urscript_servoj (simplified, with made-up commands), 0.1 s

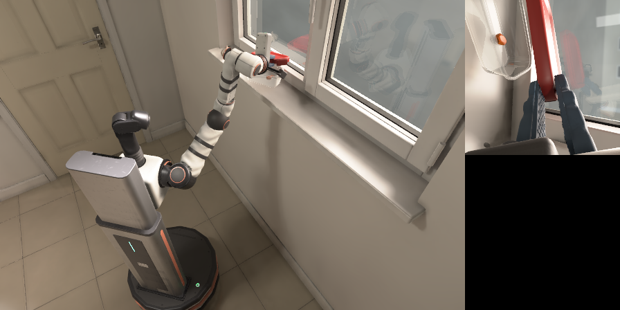R joints 125 25 54 1 -111 -111, 439 -447 1265, 89 -21 -41, 42 1 91, 16. Torso joints 537. Camera -607 -604 1833, 67 22 -71, 25 -97 -6
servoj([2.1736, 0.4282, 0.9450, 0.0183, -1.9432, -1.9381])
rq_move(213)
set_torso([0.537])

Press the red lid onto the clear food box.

servoj([2.2123, 0.5283, 0.8533, 0.2810, -1.9388, -1.9999])
rq_move(231)
